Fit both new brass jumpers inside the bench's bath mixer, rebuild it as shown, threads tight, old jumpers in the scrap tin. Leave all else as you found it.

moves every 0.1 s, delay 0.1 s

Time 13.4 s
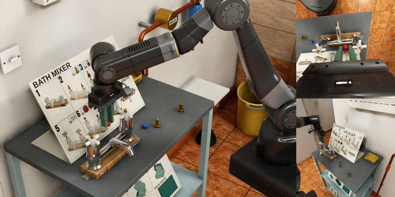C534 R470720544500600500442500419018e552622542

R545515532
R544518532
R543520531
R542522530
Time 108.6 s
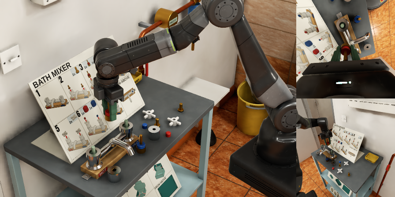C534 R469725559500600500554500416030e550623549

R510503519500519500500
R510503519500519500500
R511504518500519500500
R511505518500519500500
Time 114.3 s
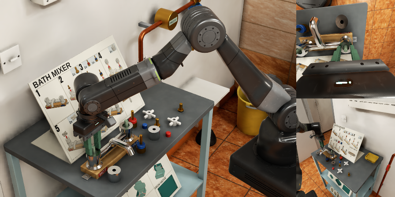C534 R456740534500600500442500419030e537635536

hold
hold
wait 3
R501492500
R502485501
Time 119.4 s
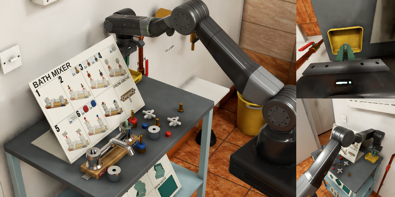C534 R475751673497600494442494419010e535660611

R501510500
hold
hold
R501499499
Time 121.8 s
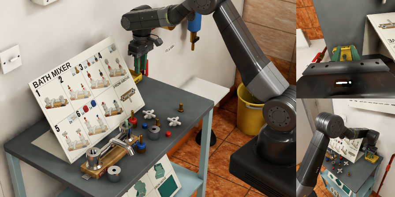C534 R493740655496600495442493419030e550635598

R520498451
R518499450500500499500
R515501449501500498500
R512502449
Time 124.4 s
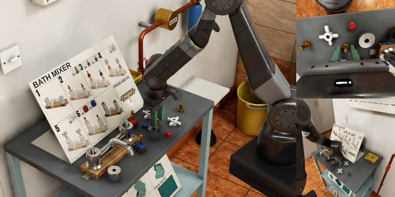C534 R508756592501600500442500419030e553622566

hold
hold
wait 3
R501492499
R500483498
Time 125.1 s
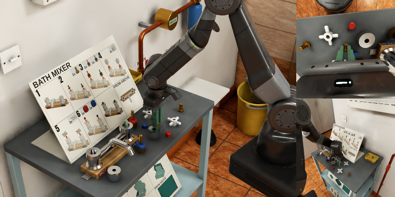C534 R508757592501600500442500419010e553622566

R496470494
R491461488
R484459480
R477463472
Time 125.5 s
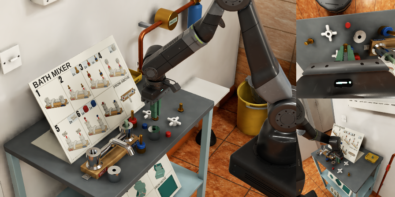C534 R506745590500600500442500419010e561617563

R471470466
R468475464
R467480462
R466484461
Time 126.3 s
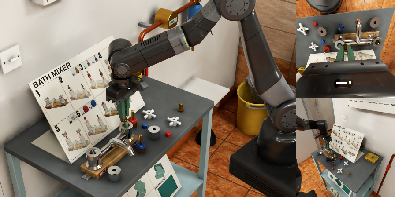C534 R478726558501600501442501419010e556619549

R466503460
R467507461
R472513467
R480518476
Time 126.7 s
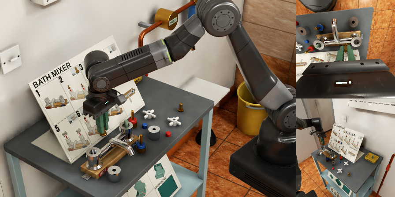C534 R462727540501600501442501419010e545628540

R490519488
R497515496
R501508500
hold
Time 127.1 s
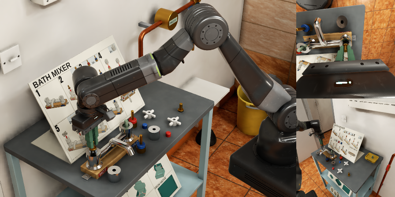C534 R456735534501600500442501419010e538634537

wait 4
R501499501
hold
hold
hold
R502500500
R502502501
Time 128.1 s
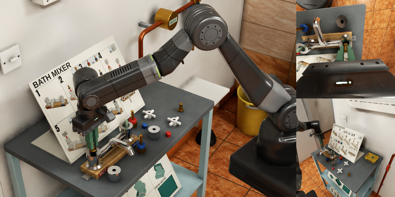C534 R456736534501600500442500419010e538634537

R501505501
R501508500
R501508500
R501507500
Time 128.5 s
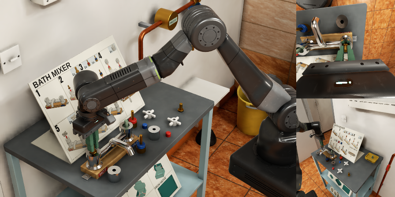C534 R456739534501600500442501419010e537635537

hold
R502500500
hold
hold
R501500500500500500520
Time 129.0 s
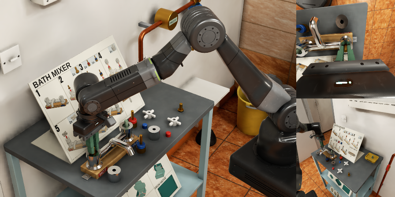C534 R456740534500600500442500419010e536635536

hold
hold
hold
hold
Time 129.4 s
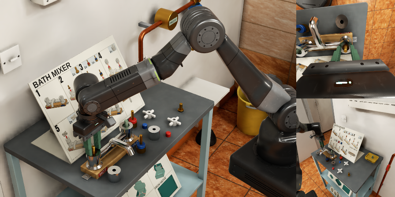C534 R456740534501600500442500419030e536636536

hold
R501492501
R502484501
R503476503
R506472506
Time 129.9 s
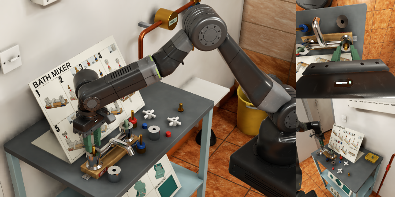C534 R456736534501600500442500419030e538634537

R514475518
R522480530
R528486539
R531493542
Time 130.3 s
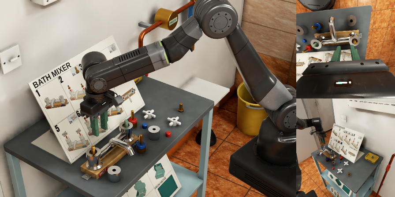C534 R463726544500600500442500419030e545628541

R532500543
R532505542
R528512537
R522519529
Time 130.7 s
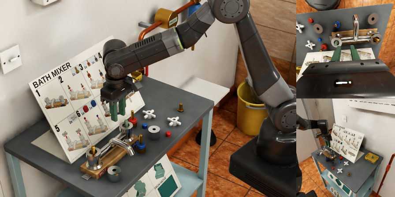C534 R476727562500600500442500419030e554621550

R513523517
R506524507
R502520501
R501513500
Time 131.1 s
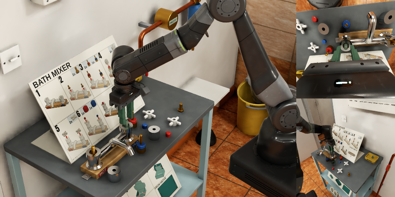C534 R481737569501600500442500419030e553621553

R501506500
hold
hold
R501499500500500500470
hold
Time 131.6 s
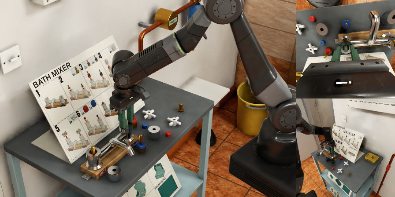C534 R481740569501600500442500419030e551623553

hold
hold
hold
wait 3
R501492500
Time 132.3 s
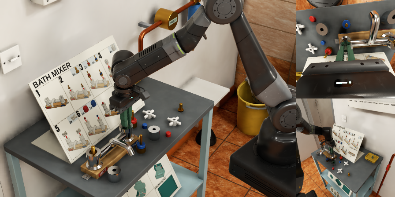C534 R481740569501600500442501419010e551623553

R502484501
R504480506500500501500
R506480513499500501500
R510481527498500501500
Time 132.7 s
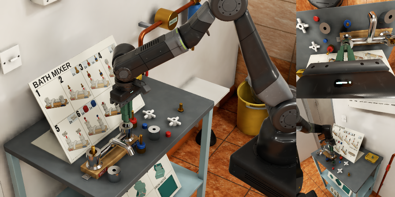C534 R482734570500600500442500419010e554621553

R514483540497500502500
R515486548497500502500
R515489550497500502500
R514492552497500502500
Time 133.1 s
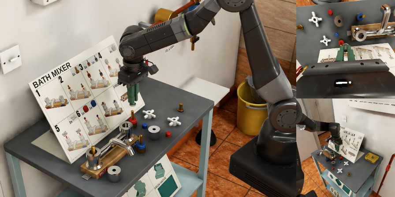C534 R487727588497600495442494419010e560617561

R513494552497500502500
R511496553497500503500
R510497553497500503500
R507499554
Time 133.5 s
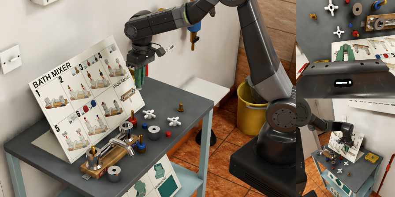C534 R492725611493599490442488419010e562618571

R505501554
R501502554
R498504554
R494507553
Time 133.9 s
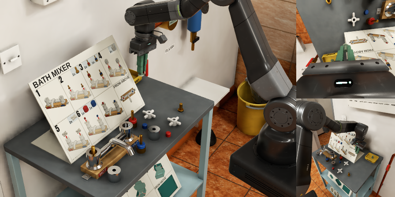C534 R493726635493599489443486419010e558623584

R489510552
R484515549
R480520544
R480526535
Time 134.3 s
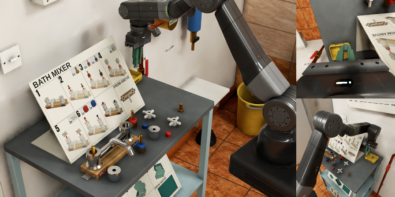C534 R487732658493599489442487419010e550635599

R482530525
R489526514
R496518505
R499508500500500501500
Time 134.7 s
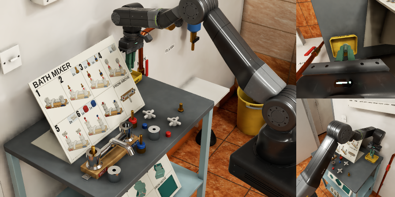C534 R481743668493599489442487419010e542649608

R500502499
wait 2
R501499499
hold
R501499498
hold
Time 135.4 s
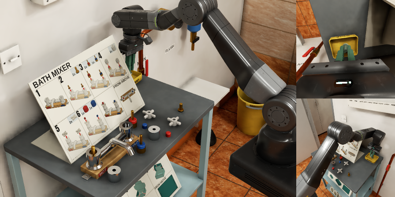C534 R481745667492599489443486419010e541651609

hold
hold
R500506499
R500513499
R500519499
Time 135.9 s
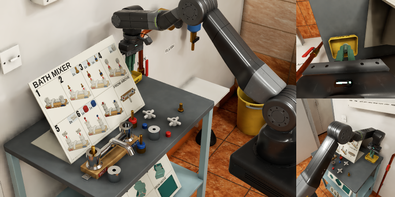C534 R481746667492599489443486419010e541651609

R501520499
R501516499
R501509499
R501504499
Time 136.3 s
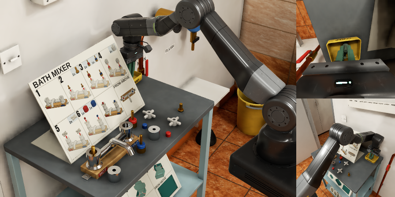C534 R480754667492599488443486419010e539654610

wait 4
R501500500
hold
hold
R501500500500500500519
hold
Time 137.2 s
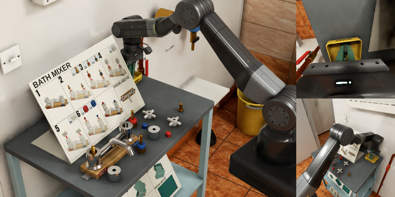C534 R480755667492599488443486419010e539655610

hold
hold
hold
hold
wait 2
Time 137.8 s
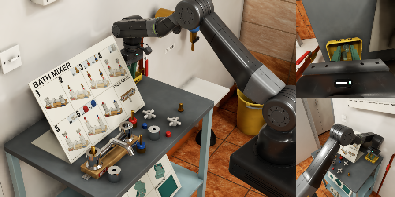C534 R481756667492599488443486419029e539655610

R500492500
R501484499
R503478497
R507476493
R517477483
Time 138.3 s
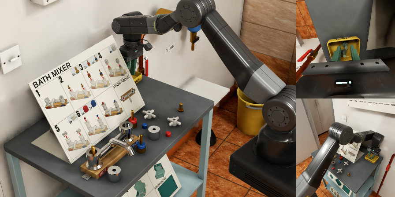C534 R481750667492599488443486419029e540652609

R528481473
R535486466
R538491463
R540494461
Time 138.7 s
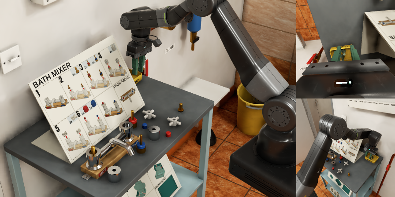C534 R491742656492599489443486419029e549638601

R540496461
R540498461502500498500
R540501462504500497500
R540503462505500496500
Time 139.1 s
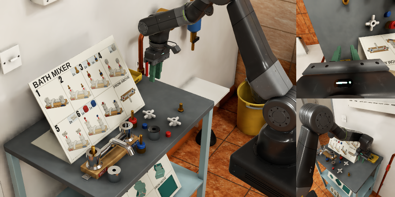C534 R508741639493599490442488419029e560624590

R540506463505500496500
R538510465504500496500
R533513470504500497500
R522514480503500498500
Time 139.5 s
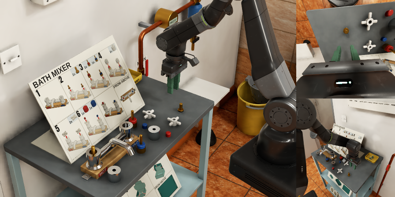C534 R525744623498600497442497419029e569616579

R511512489
R505508496
hold
hold
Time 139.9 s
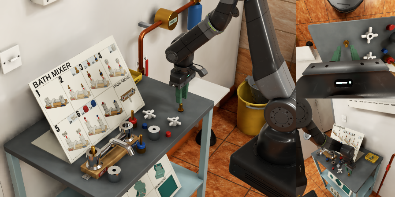C534 R532749617500600500442500419029e569616577

hold
hold
R500508498
R500516497
R500518498
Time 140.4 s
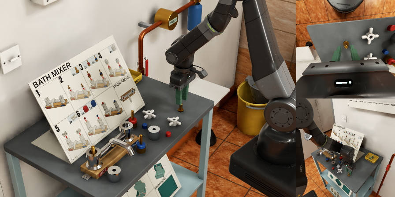C534 R532751617500600500442500419029e568616577

R500515499
R501508500
hold
R501499500
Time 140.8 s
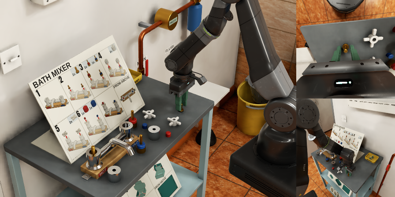C534 R531757617500600500442500419029e563619580

R500499500500500500471
hold
hold
hold
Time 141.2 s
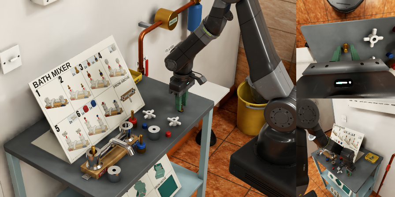C534 R531756617500600500442500419029e563619580

hold
R501500499
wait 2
R500493499
R498486497
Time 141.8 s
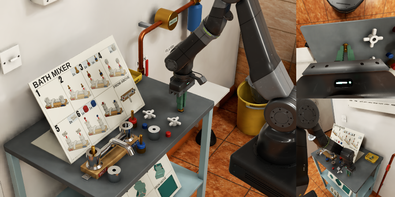C534 R531757617500600500442500419010e563619580

R490478489
R482474480
R474473473
R468475468
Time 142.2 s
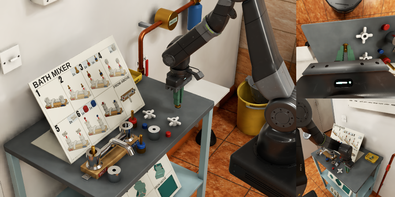C534 R527748612500600500442500419010e568616574

R465477466
R464479465
R464482464
R464484464
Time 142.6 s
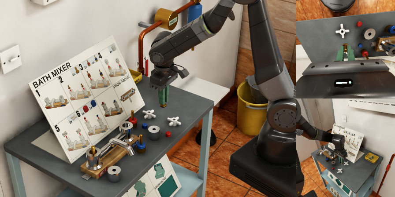C534 R512738598500600500442501419010e568614565

R464485464
R463487464
R463490464
R465494465
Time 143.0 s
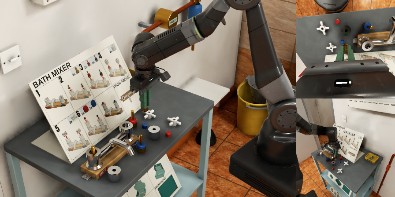C534 R495731582500600500442501419010e564615558

R471501471
R479508479
R490512489
R498512497
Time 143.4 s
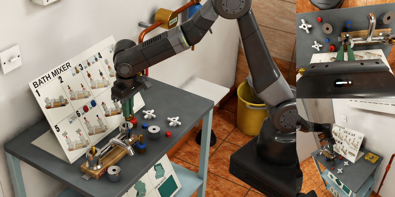C534 R482732569501600500442501419010e555620553

R501507500
hold
hold
hold
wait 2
